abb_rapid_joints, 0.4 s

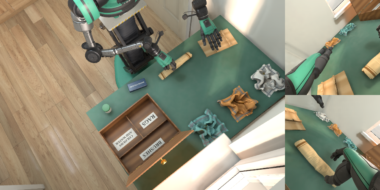R joints 17 18 -53 111 -2 -71 43, 406 35 870, 8 7 -99, 95 29 9, 59, tips 15 10 125, 24 84 126, 7 84 126, -10 40 66, -22 39 60. L joints -10 38 5 123 34 -62 8, 440 291 933, 14 -2 -99, -98 17 -14, 30, tips 56 -104 74, 27 -143 97, 4 -154 102, -18 -145 97, -40 -123 85. Torso joints 344. Base. Camera 946 -360 2203, -34 11 -93, 59 80 -12
T_ROB_R: MoveAbsJ [17.4,18.4,-52.8,111.1,-2.1,-70.6,42.6], vmax, fine, tool0;
T_ROB_R: g_MoveTo 59.0;
T_ROB_R: Set_thumb [14.9,9.8,124.6];
T_ROB_R: Set_index [23.8,83.9,125.8];
T_ROB_R: Set_middle [6.7,83.6,125.6];
T_ROB_R: Set_ring [-9.8,40.0,66.1];
T_ROB_R: Set_little [-21.6,39.3,59.5];
T_ROB_L: MoveAbsJ [-9.9,38.2,4.9,123.3,34.3,-62.3,7.7], vmax, fine, tool0;
T_ROB_L: g_MoveTo 29.5;
T_ROB_L: Set_thumb [55.6,-103.7,74.0];
T_ROB_L: Set_index [26.8,-142.9,96.9];
T_ROB_L: Set_middle [4.2,-153.5,102.0];
T_ROB_L: Set_ring [-17.6,-144.5,97.2];
T_ROB_L: Set_little [-39.6,-122.6,84.9];
Set_torso [344.3];
Set_base [0.0,0.0,0.0];

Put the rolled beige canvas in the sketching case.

T_ROB_R: MoveAbsJ [18.8,4.3,-55.1,100.0,-13.9,-82.0,52.7], vmax, fine, tool0;
T_ROB_R: g_MoveTo 75.6;
T_ROB_R: Set_thumb [15.0,0.4,124.6];
T_ROB_R: Set_index [23.8,93.4,125.8];
T_ROB_R: Set_middle [6.7,93.6,125.6];
T_ROB_R: Set_ring [-9.9,39.9,66.1];
T_ROB_R: Set_little [-21.5,39.3,59.6];
T_ROB_L: g_MoveTo 29.6;
T_ROB_L: Set_thumb [55.6,-103.7,73.9];
T_ROB_L: Set_middle [4.1,-153.6,101.9];
T_ROB_L: Set_little [-40.0,-122.1,85.6];
